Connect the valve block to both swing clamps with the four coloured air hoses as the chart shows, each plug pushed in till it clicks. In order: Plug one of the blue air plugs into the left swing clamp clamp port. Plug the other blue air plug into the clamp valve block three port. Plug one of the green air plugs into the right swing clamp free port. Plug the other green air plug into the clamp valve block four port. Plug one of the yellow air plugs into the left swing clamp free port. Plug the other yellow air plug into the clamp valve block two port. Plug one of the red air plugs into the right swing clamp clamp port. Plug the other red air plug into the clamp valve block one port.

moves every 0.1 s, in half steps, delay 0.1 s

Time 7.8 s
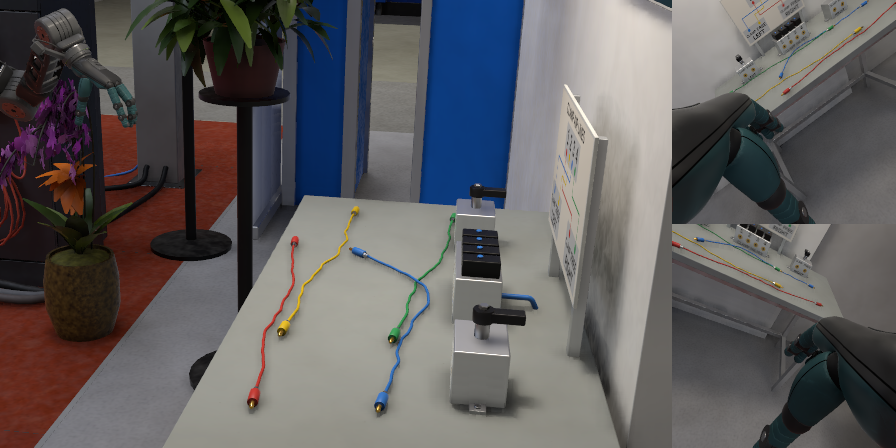C519 R330622622510599508592494461096t515488623i521606624m504606625r487607622e227604584 L376613730504599490404506529096t515512623i521394624m504394625r487393622e308617805

hold
Lm500502500
Li498500500m500519499r500511501
Li496500500m500544485r500542494
Li495500500m502554462r502563467
Lm502539457r503549448
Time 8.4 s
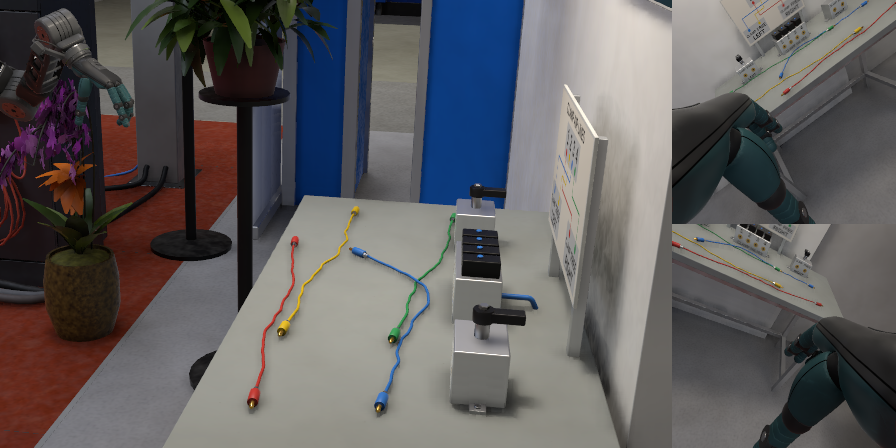C519 R330622622510599508592494461096t515488623i521606624m504606625r487607622e227604584 L376613730504599490404506529079t515512623i517394624m504441608r488440612e308617805

Li498500500m502516471r502521457
Lr501502478
Lm500501494r500499492
Lm500500495
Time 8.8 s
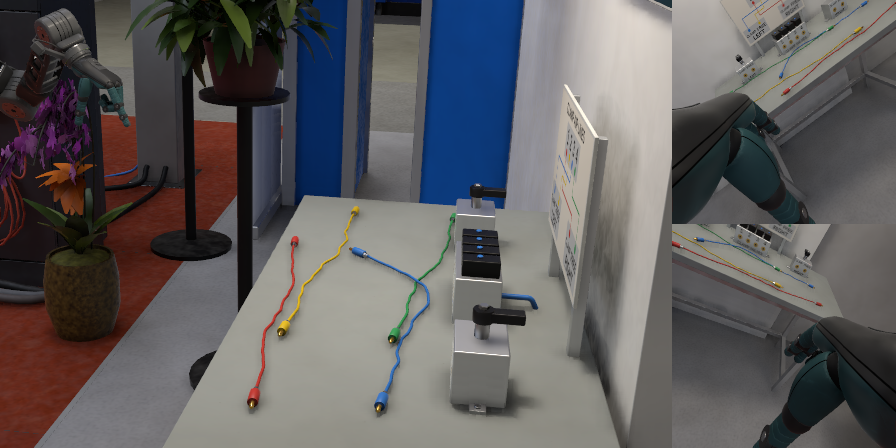C519 R330622622510599508592494461096t515488623i521606624m504606625r487607622e227604584 L376613730504599490404506529071t515512623i515395624m506456579r490460568e308617805

Rm500498500 Lr500500499
Ri498500500m500481499r500489501
Ri496500500m500456485r500458494
Ri495500500m502446462r502437467
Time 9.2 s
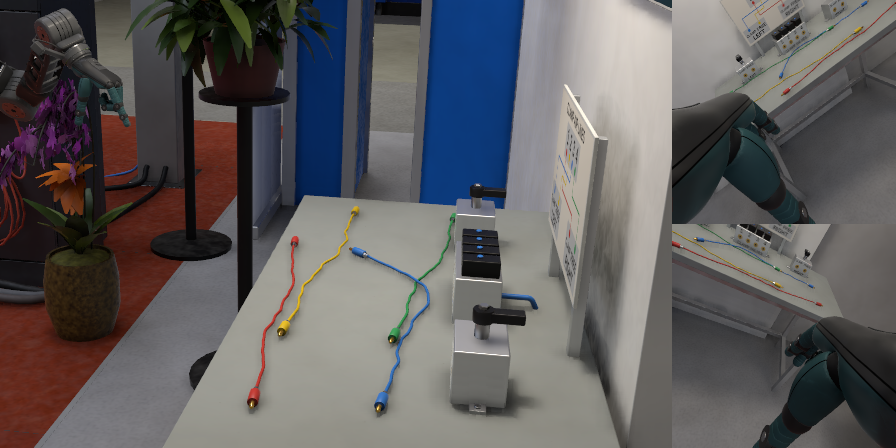C519 R330622622510599508592494461096t515488623i520606624m504593625r487598623e227604584 L376613730504599490404506529072t515512623i515394624m506456574r490460566e308617805

Rm502461457r503451448
Ri498500500m502484471r502480459
Rr501497481
Rm500499494r500499493
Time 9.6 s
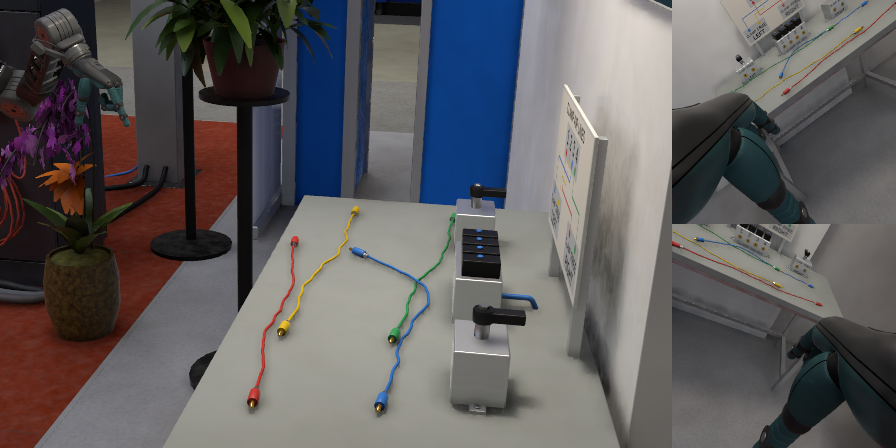C519 R330622622510599508592494461072t515488623i515605624m506544579r490540571e227604584 L376613730504599490404506529072t515512623i515394624m506456574r490460566e308617805

Rm500500495r500500495
B502500500
B507500499
B513500499
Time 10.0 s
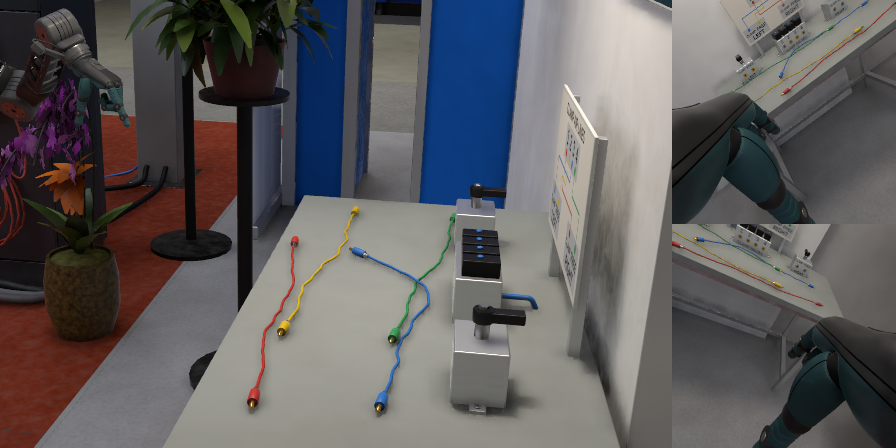C519 R331623622510599508592494461072t515488623i515606624m506544574r490540567e228604584 L376613729504599490404506529072t515512623i515394624m506456574r490460566e309617805

B520500498
B527500498
B534500497
B541500496
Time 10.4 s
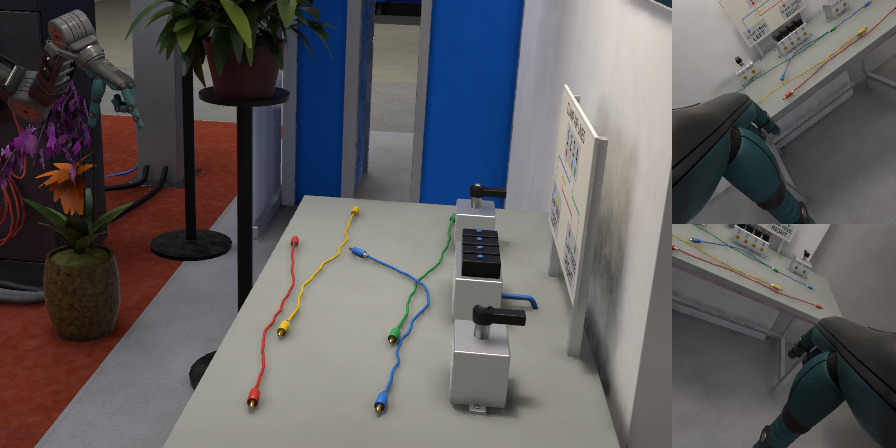C519 R341622620510599508592494460072t515488623i515606624m506544574r490540566e237604583 L387613727504599490405506529072t515512623i515394624m506456574r490460566e320617803

B546500496
B551501496
B556501495
B561501494
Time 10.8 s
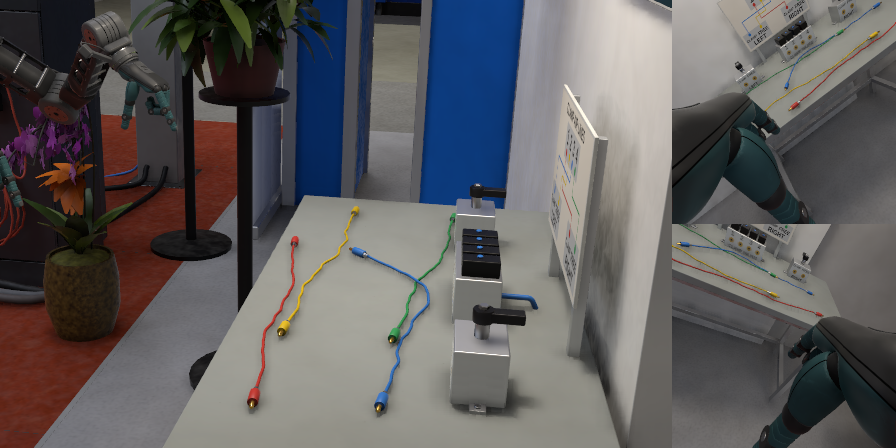C519 R357622616510599507591494459072t515488623i515606624m506544574r490540566e251604581 L405613723504599490405506530072t515512623i515394624m506456574r490460566e336617800

B564501494
B567501494
B570502494
B573503493
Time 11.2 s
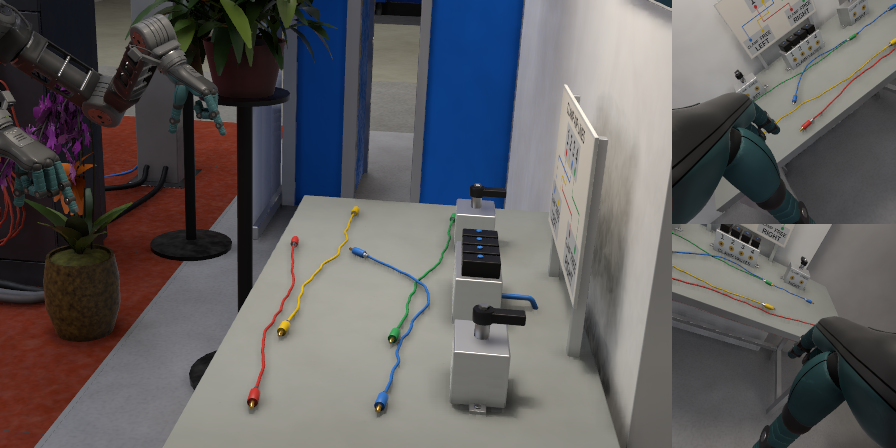C519 R383622610510599507590494458072t515488623i515606624m506544574r490540566e275604577 L432613716503599490405506532072t515512623i515394624m506456574r490460566e363617795

B574503493
B575503493
B575503493
B575504493
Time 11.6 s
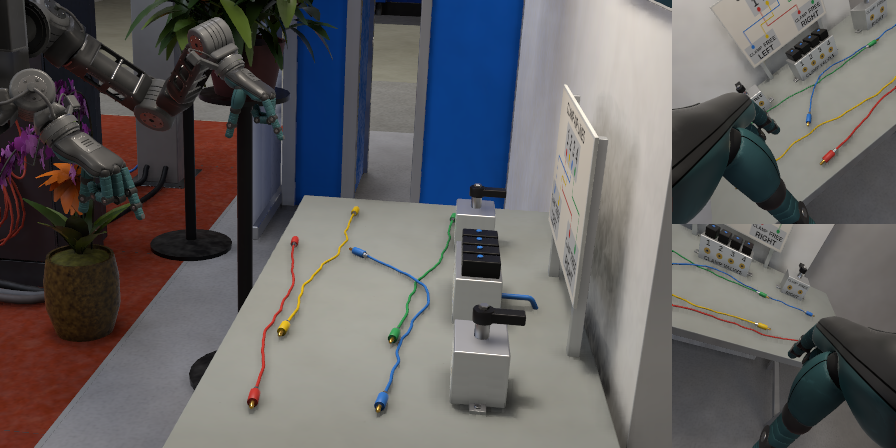C519 R416622603510599507589494456072t515488623i515606624m506544574r490540566e311604572 L468613708503599490406506534072t515512623i515394624m506456574r490460566e404617787

B574504494
B572504494
B569505494
B567505494
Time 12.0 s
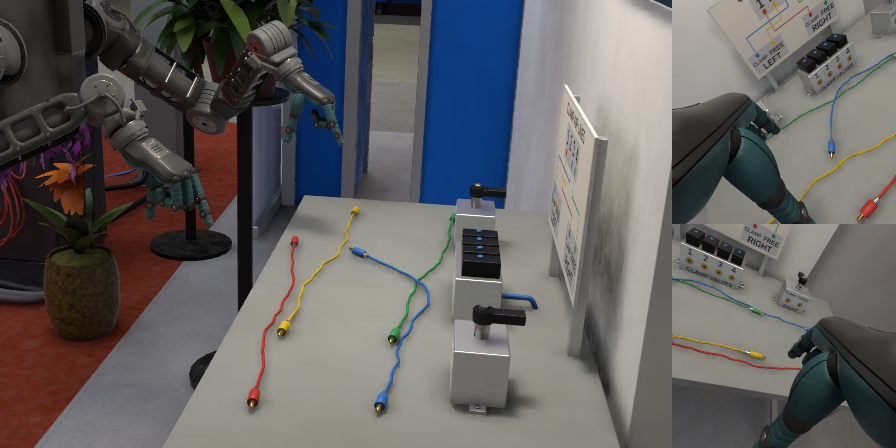C519 R444622597511599507589494454072t515488623i515606624m506544574r490540566e338604568 L498613701503599490407506536072t515512623i515394624m506456574r490460566e436617782

B563505494
B559505494
B554504495
B550504496
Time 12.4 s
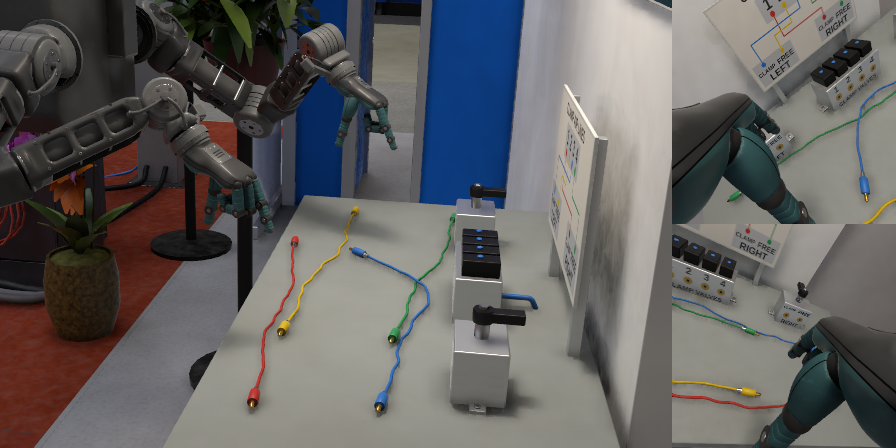C519 R465622593511599507588494453072t515488623i515606624m506544574r490540566e356604566 L520613696503599490407506537072t515512623i515394624m506456574r490460566e457617778

B544504496
B538504496
B532503497
B525502498
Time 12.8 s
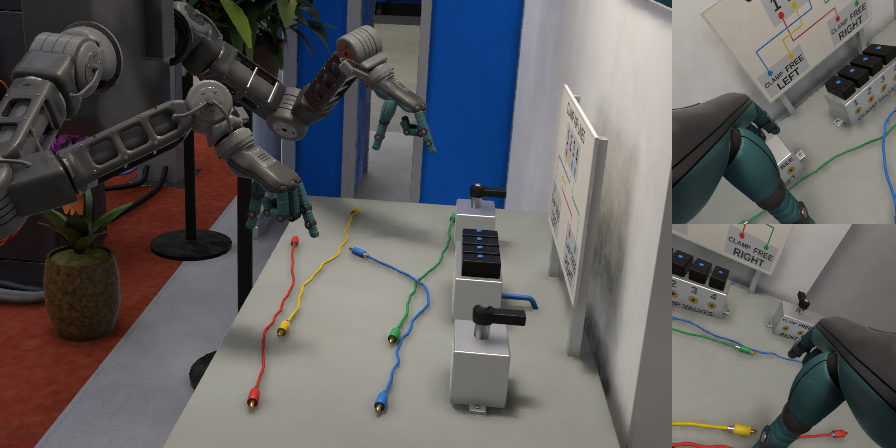C519 R483622589511599507587494452072t515488623i515606624m506544574r490540566e376604563 L540613691503599490408506538072t515512623i515394624m506456574r490460566e480617773

B519502499
B511502499
hold
hold
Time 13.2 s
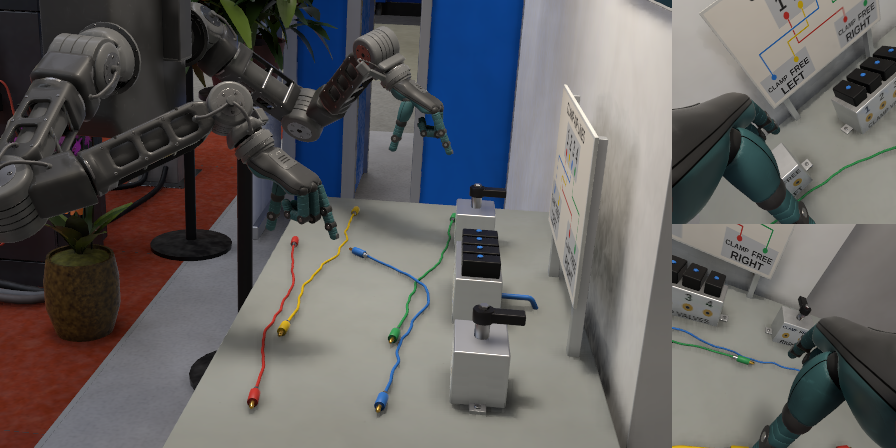C519 R489622588511599507587494451072t515488623i515606624m506544574r490540566e381604562 L545613690503599490408506539072t515512623i515394624m506456574r490460566e486617773

hold
hold
hold
hold
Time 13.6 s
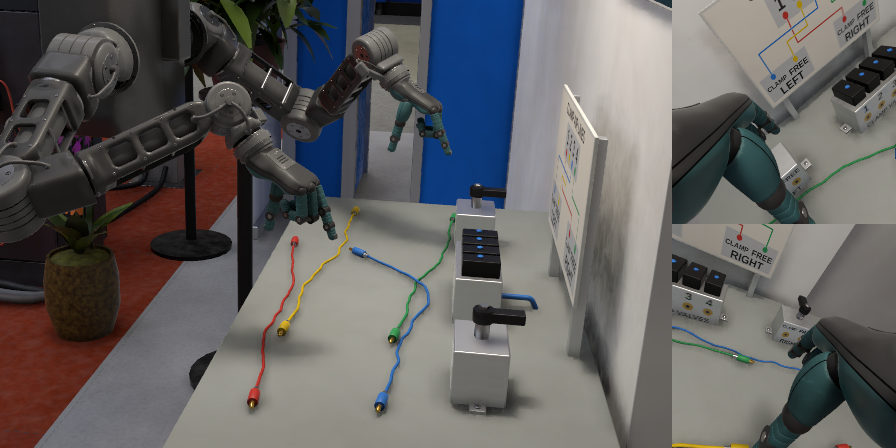C519 R488622588511599506587494451072t515488623i515606624m506544574r490540566e381604562 L545613690503599490408506539072t515512623i515394624m506456574r490460566e485617773

hold
R506504489493498502500t500510502i500490502 L494506495505494504500t500490502i500510502
R515508479486496504500t500512502i500489502 L488512493511488506500t500488502i500511502
R522510464481494507500t500514501i500487501 L482520485515482510500t500486501i500513501
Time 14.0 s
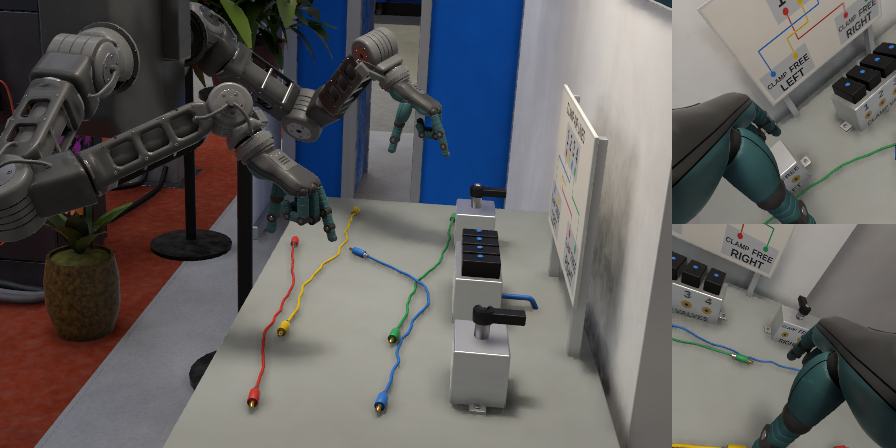C519 R489623587510599503588493452063t515493624i515599625m506544574r490540566e382604562 L544614690501600492407504536063t515507624i515401625m506456574r490460566e486616772

R526512456475492508500t500510500i500489500 L477524484518478513500t500490500i500511500
R528516453472492508500t500509499i500490499 L474526481521476515500t500492499i500510499
R530518455472492508500t500509499i500490499 L476526482523476514500t500491500i500510500
R530516455474492509500t500510500i500488500 L476526482523476514500t500490500i500512500
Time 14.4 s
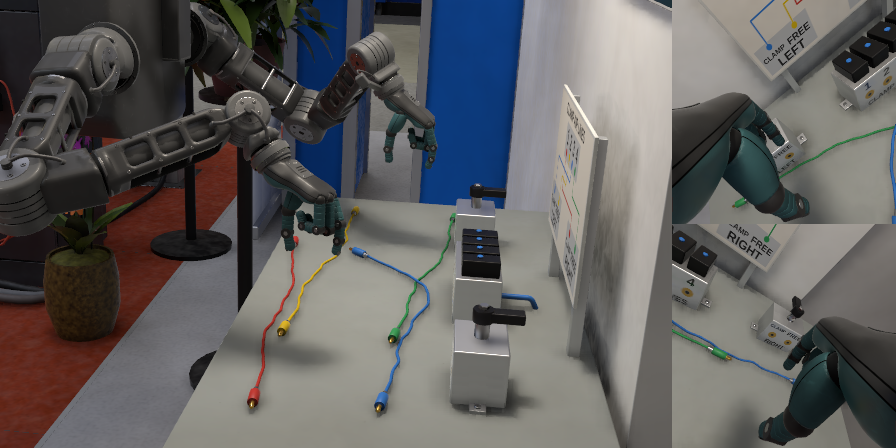C519 R495626576503599484591490460039t515509624i515583625m506544574r490540566e388601560 L538620687491599507402490518040t515492625i515417625m506456574r490460566e489615761

R530516455474492509500t500511500i500488500 L474526481521476512500t500490500i500512500e519476464
R530518455472492508500t500510500i500488500 L474526478520478514500t500491500i500512500e543430492
R530518455472492508500t500509500i500490500 L476524482521476512500t500491500i500510500e557398503
R531518453472492508500t500509500i500496500 L477524486524476509500t500491500i500505500e550394493
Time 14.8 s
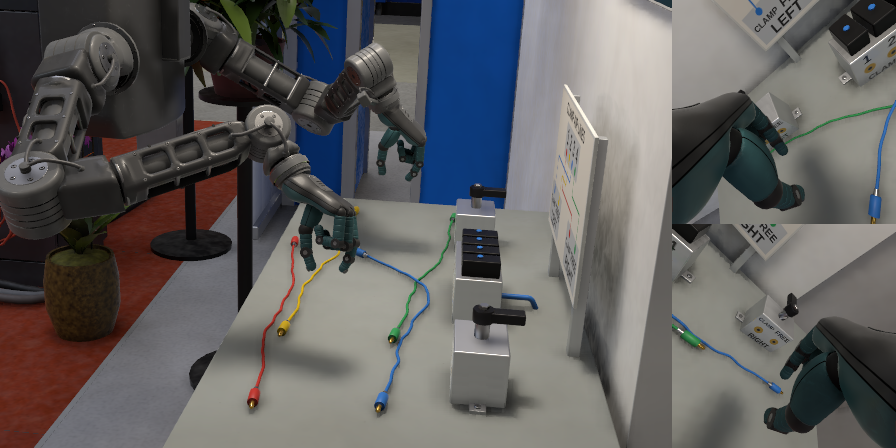C519 R501630566498594465594489467019t515522624i516568625m506544574r490540566e394602560 L532625683480596520402480499020t515480625i515432626m506456574r490460566e496603757

R531518450472492508500t500505500 L474528484525476505500t500498499i500504499e537404474
R531518447472492508500t500506498i500491498m500500499r500501499 L473526480524478502500t501489497i502514496m500500498r500500498e528410461
R531520447472490508500t500503500i500498500m500500501 L473526483525478498500t500497499i500503499m501500500r500500499e519416446
R532522446472490508500t500507499i500494499m500500499r500500499 L474526484527480496500t501489498i501508498m500500499r500500498e510424438
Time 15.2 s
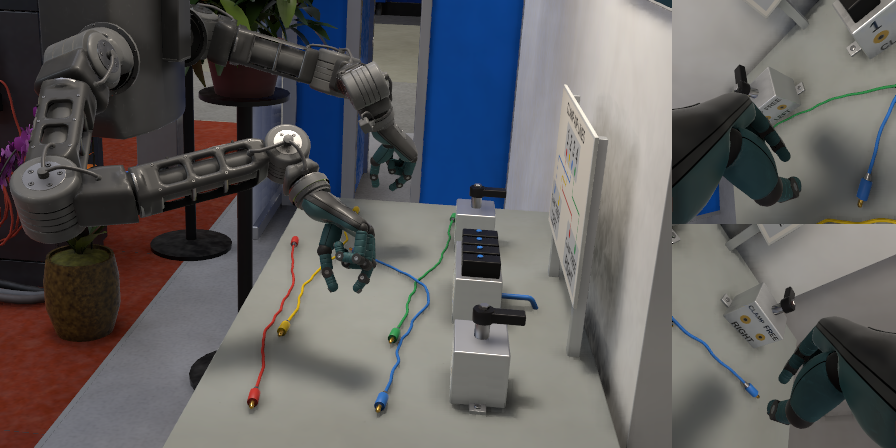C519 R507633556495586449596490474010t515529624i516562624m506544574r490540566e398604561 L527630681475591532404480481007t516471623i517442623m506456573r490460565e502588752

R532522446472492508500t500500501i500503501m500500501r500500501 L473528483527480496500t499501501i498493502m500500501r500500501e501434430
R532522446471492510500t500504499i500495499m500500499r500499500 L476528482527480496500t500498500i500501500r500500501e493446418
R532522449472492508500t500498501i500503501m500500501 L477528484527478496500t499504502i499494502e484456419
R528524453472492508500 L480526486527478496500e478468414
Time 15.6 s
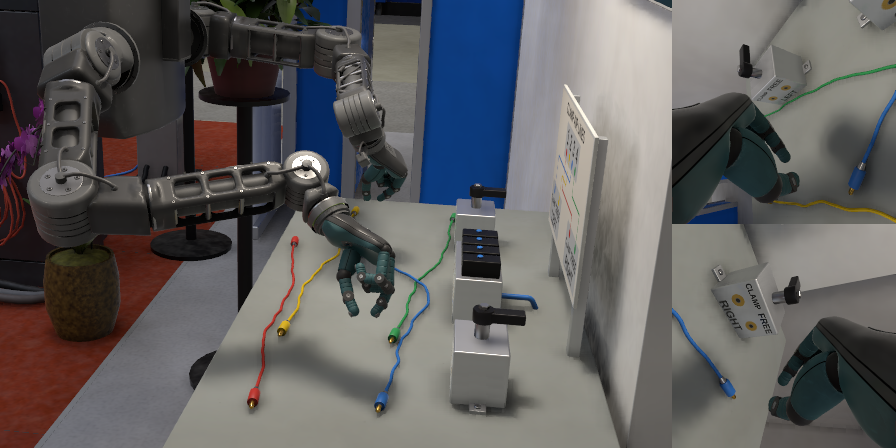C519 R514637544494573432598492482005t515532624i516561625m506543574r490540566e403606562 L522636678472584546408489463005t516469623i516440624m506456574r490460566e502574738

R526530459474492509500i499504501 L485530487527480496500i499496501e471476413
R523550470478492508500t500499500 L490550487527482496500e462506411
R524562478483494504500 L495568488524484496500e457538417
R517562488489496504500 L498568490518488500500e459552437
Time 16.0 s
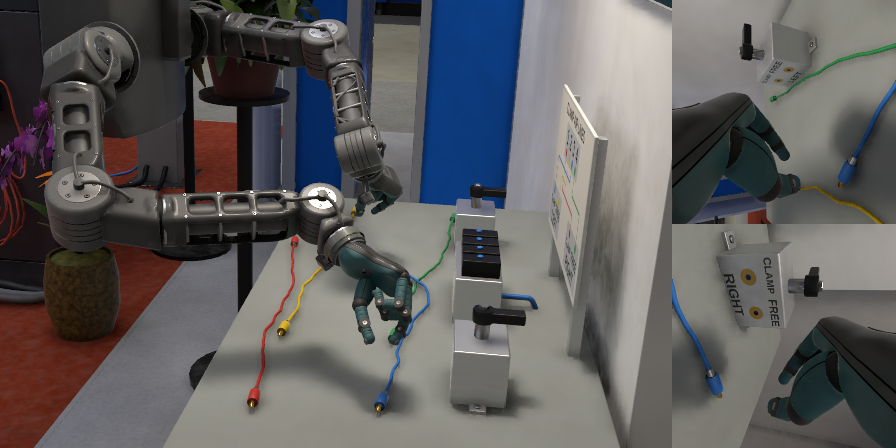C519 R520647535494559420599495489010t515530624i515564626m506544575r490540565e409610566 L519646675466574558415502448010t515471625i515436625m506456574r490460566e494573715

R510544498493496502500 L503550497513494500500
R504522501 L506526499506498499500
R500508500 L503510500
hold
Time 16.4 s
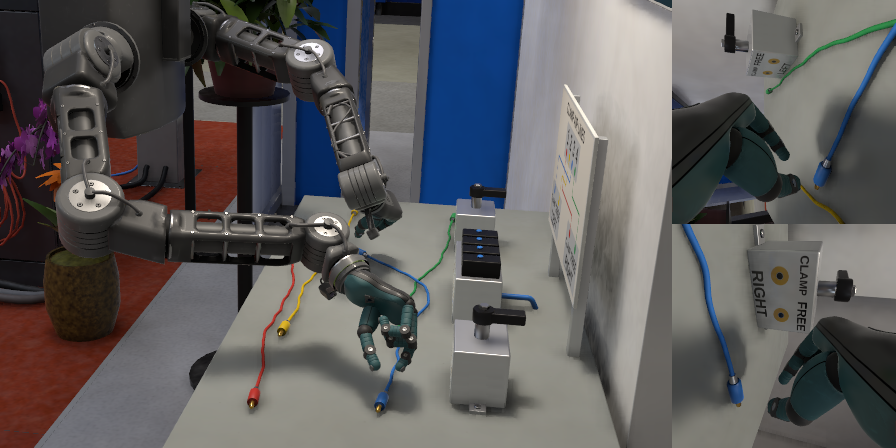C519 R521653534495556418600496491010t515529624i515564626m506544575r490540565e410612568 L520653675464571561417505445010t515471625i515436625m506456574r490460566e490579709

hold
R500506500 L499506502
R498514499 L496512505
R497524500 L492520506500502500500
R494528501 L492526506e501520508
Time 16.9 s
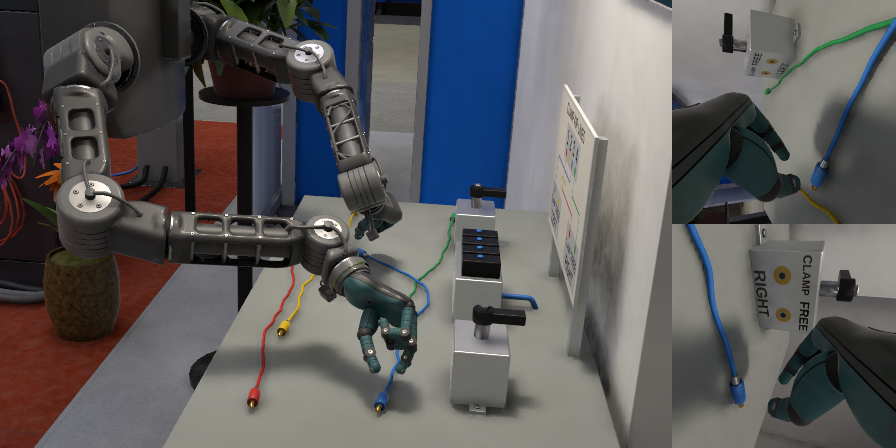C519 R521655534495557418599496491010t515529624i515564626m506544575r490540565e410613568 L519654676464571561416505445010t515471625i515436625m506456574r490460566e490580710

R494532501501498498500 L492528506500502500500e501526508
R496532499 L492528506500502500500e499526510
R497532500 L496528505e496524505
R500530500 L497528503e493524502
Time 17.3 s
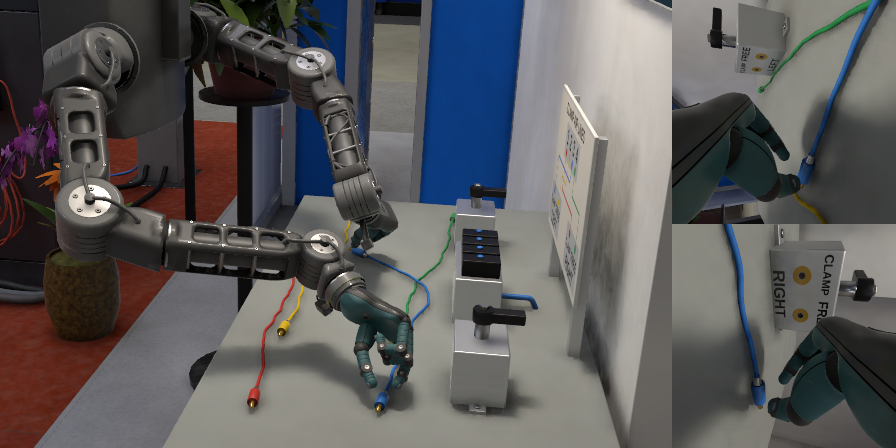C519 R520661534496557418600495491010t515529624i515564626m506544575r490540565e410615570 L518660677465571562415505447010t515471625i515436625m506456574r490460566e490586711

R500524500 L499522502e494522501
R500516500 L500516500e494518501
R500508500
L500504500
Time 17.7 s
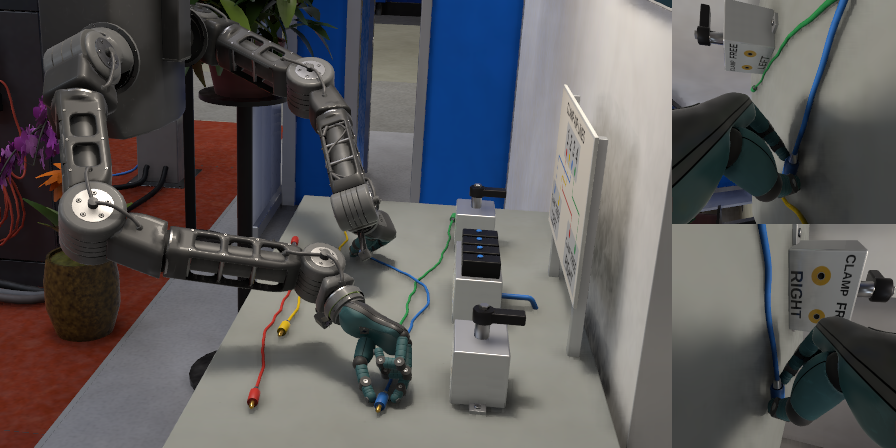C519 R520666534496557418600495492010t515529624i515564626m506544575r490540565e410616571 L518664677465571561415505447010t514471625i515436625m506456574r490460566e489589711

R500502500
hold
Lt503499500
Lt503499499
Rt501505500i501494500 Lt502493500i500505500
R497502500 L499500502t502494500
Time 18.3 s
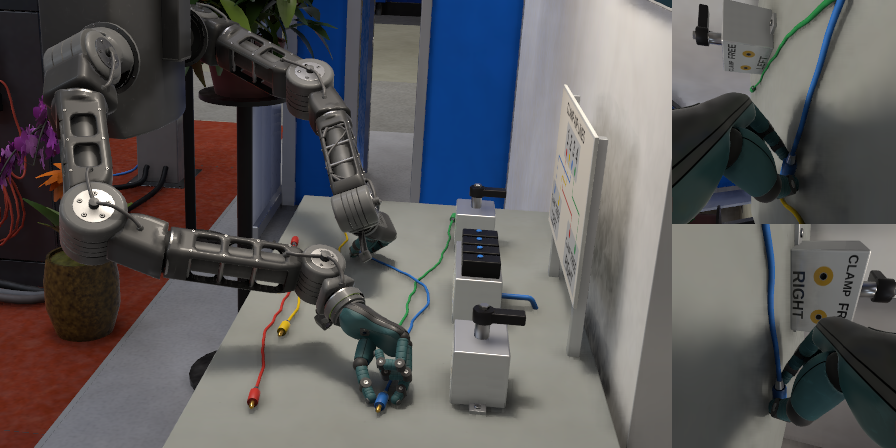C519 R520666534496557418600495492010t514529624i515564626m506544575r490540565e410616571 L518664677465571561415505447009t513471624i515436626m506456574r490460566e489589711

Rt501505500i501493500 Li501506500
R497502500t501502499i500497499 L497500500t501498499i500502499
Rt502513496i502486495m500500498r500501499 Lt502487496i502513496m500500499r500500499
Rt503524491i504476489m500500497r500500497 Lt504475490i505524489m500500497r500500497
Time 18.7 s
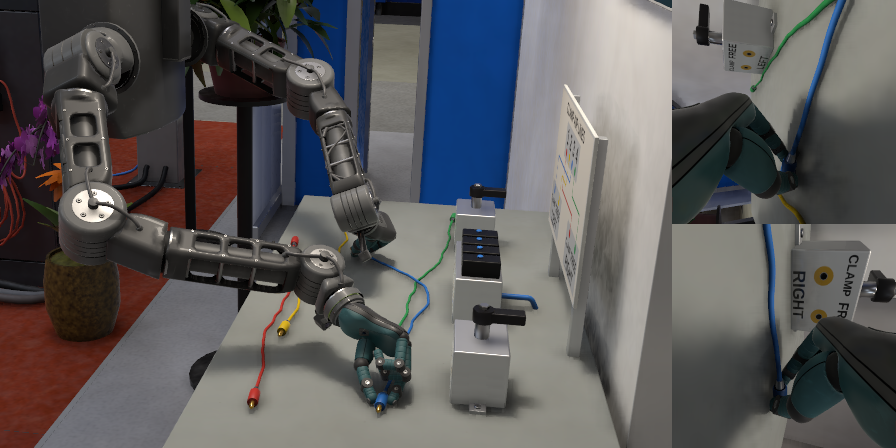C519 R520666534496557418600495492005t514532624i516560626m506544575r490540565e410616571 L518664677465571561415505447004t514468624i515440626m506456574r490460566e489589711

R500500500t503520493i503481492m500500497r500500497 Lt504475490
R499498502t503516495i502484494m500500497r500500497 L502496501t503484495i503515495m500500497r500500497
R499492507500496503500t504519493i501482492m500500497r500500497 L502488501500504500500t502485495i502513495m500500497r500500497
R501476508499492502500t504515495i502487495m500500497 L504476495497512500500m500500497
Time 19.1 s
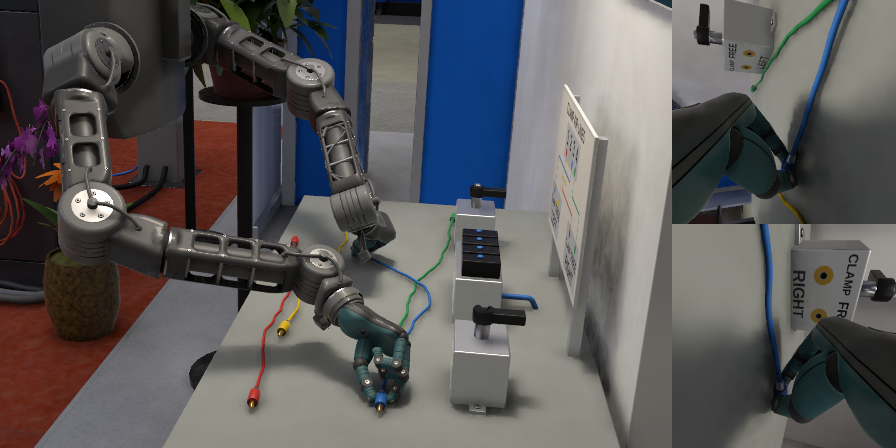C519 R519665535496557418600496492003t514533624i516558625m506544570r490540561e409616570 L517663677466571562415505448003t514466624i516441625m507456570r490460561e489589712

R503464515497486503500m500500497r500501497 L510464491495522503500m500500497r500500497
R504456527496480505500m500500497 L517456496495530506500e527472536
R505462538495476506500m500500497r500501497 L519460503496534507500m500500497r500499497e528482544
R505474541495476506500 L514476509496536507500e526492550
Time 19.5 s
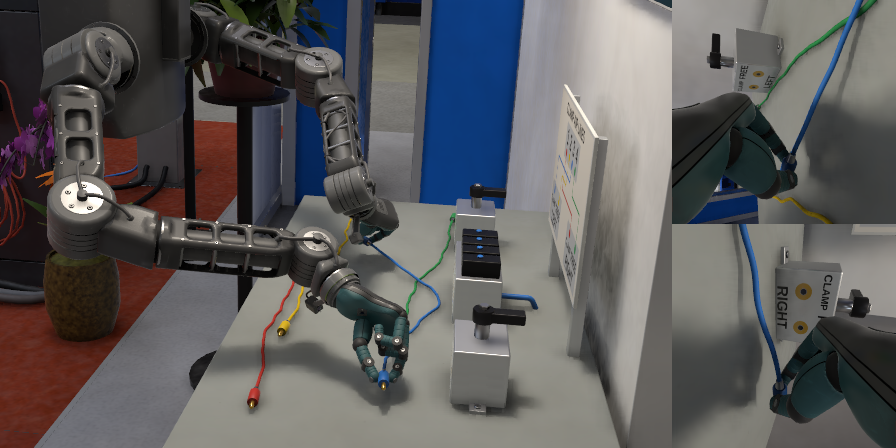C519 R521657540506555417600499506003t515533624i516558625m506544566r490541558e406611566 L521656676476572565406500465003t514466624i516441625m507456567r490459558e494583718

R505486541496476507500m500500497r500501498 L509488510496536507500m500500497r500499498e523496548
R507490545498476506500 L510492513498536509500e521492544
R507494548496476505500 L513492513499536507500e518488544
R507494550495476506500m500501499r500501500 L514492517499536507500m500499498r500498499e518482544
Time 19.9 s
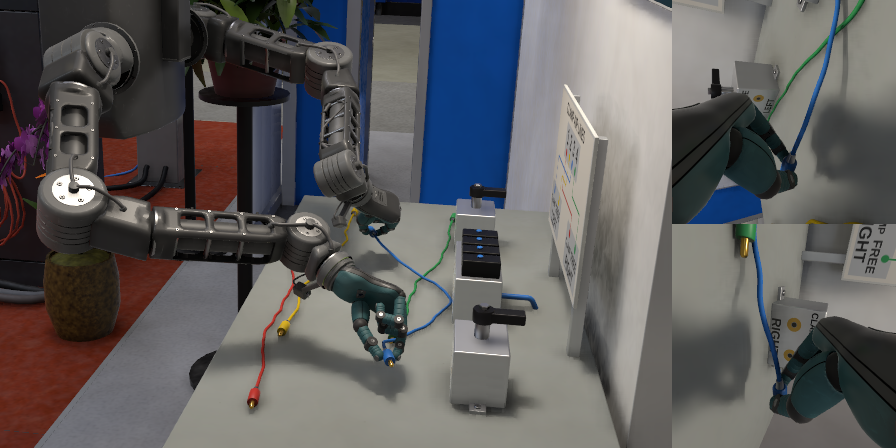C519 R522655549518553417597504523003t515533624i516558625m506544564r490542556e404609564 L524653679490572569401494492003t514466624i516441625m507456564r490458556e499581728

R507494550495474506500 L515494520498534509500e518474547
R507494550496474507500 L516496521496534507500
R509494549496476505500 L515494520496536507500
R509494549496476505500 L513494522499536507500e512486557
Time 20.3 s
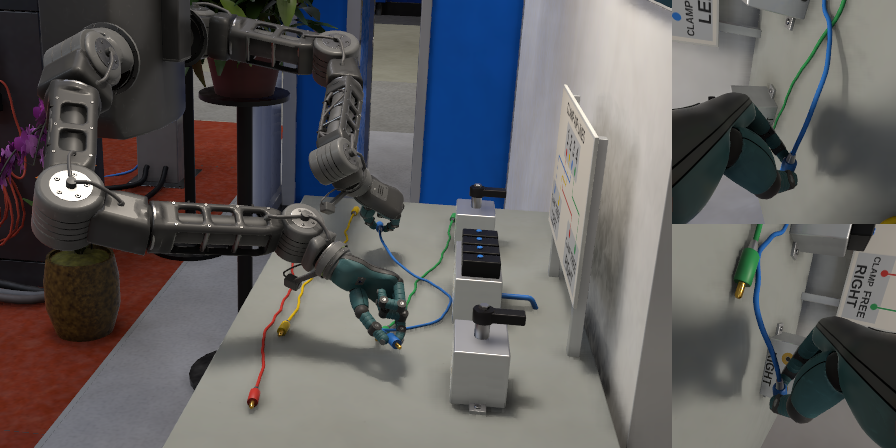C519 R524653560531551420591509540004t515533624i516558625m507545563r490543556e403607563 L527652683503573568402488518003t514466624i516441625m507455562r490456555e502576738

R507494550495476506500 L515494523499536507500
R509492549496476507500 L516496521498536509500
R509494549496476507500 L516494521496536507500
R509494549496476505500 L515496523496534507500
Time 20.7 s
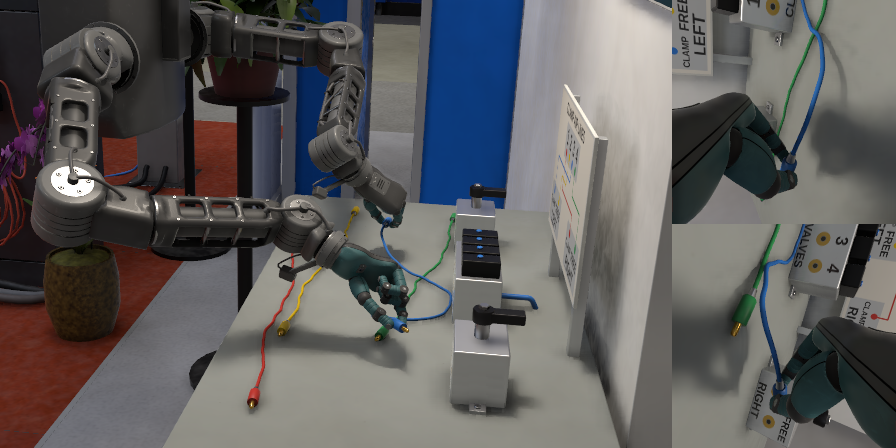C519 R526652569541550424583514554004t515533624i516558625m507545563r490543556e404606563 L530651687515574565410484540003t514466624i516441625m507455562r490456555e504574747

R507496550496476505500 L515496523499534507500
R507498550495476506500 L515498523499536507500
R509496552495474506500 L516498524499536504500e498474556
R509500555496474507500 L518500525499536502500
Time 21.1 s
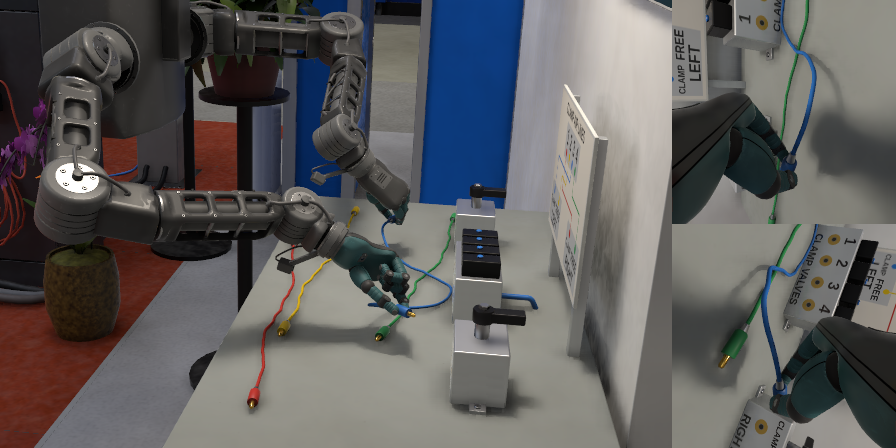C519 R528651580552549430572519567004t515533624i516558625m507545563r490543556e405604562 L534651692528576559424480562003t514466624i516441625m507455562r490456555e504570760

R509502552496476507500 L516500524500536500500
R509502552498476506500 L515500526501538498500
R509502555496476505500 L517502527501538498500
R509504555495476506500 L518504528501536498500
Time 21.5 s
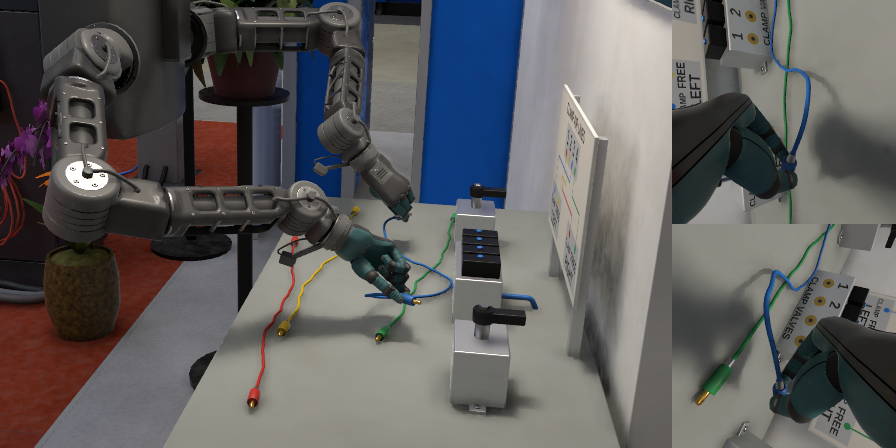C519 R530652592561550439558524578004t515533624i516558625m507545563r490543556e409603562 L538651697543575550443480580003t514466624i516441625m507455562r490456555e503566771

R509506555495476506500 L519504527501536498500
R511504553498476506500 L517504527501536498500e483484548
R511504553498474506500e529488503 L517504527501536498500
R511502553495474506500 L517502527500538497500e479492550
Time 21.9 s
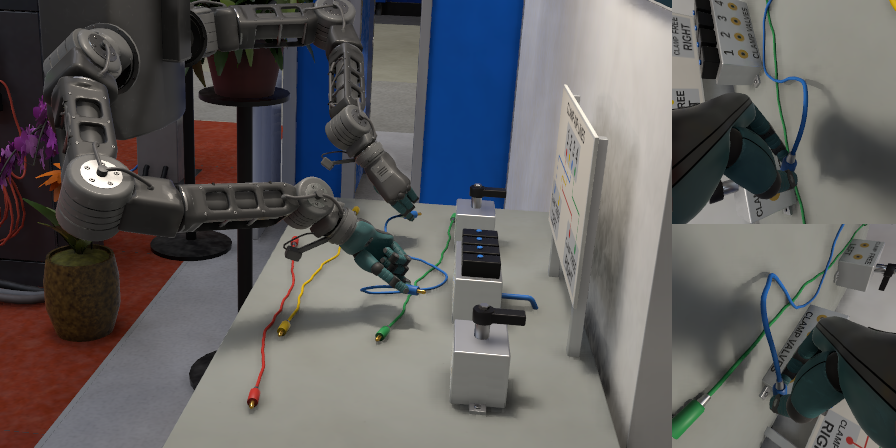C519 R533653604569551449542529586004t515533624i516558625m507545563r490543556e413603563 L542652702555574538466479592003t514466624i516441625m507455562r490456555e499564782

R511502553495476506500t502516494i503485494 L518504525500538497500t503484495i503515495e476508553
R511506553496476507500t501515495i502487495 L518506525501536498500e476512550
R510506547496476507500t502515495 L518506523501536498500t503480493i503519493e478510542
R512504539495476506500t502517495i502485495 L517504520501536498500t503478492i503522491e479504537
